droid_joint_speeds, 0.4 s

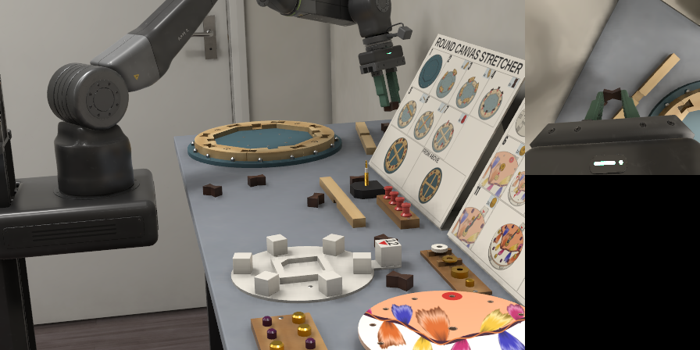R joints -32 66 37 -14 76 -91, 734 283 88, 14 -19 -97, -81 -59 0, 31. Torso joints 487. Base. Camera 161 -1666 488, 13 95 -27, 99 -15 -5

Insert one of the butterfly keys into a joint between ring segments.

[-0.24, -0.20, 0.41, -0.10, 0.06, 0.94, 0.99, 0.000, 0.000, 0.000, 0.000]
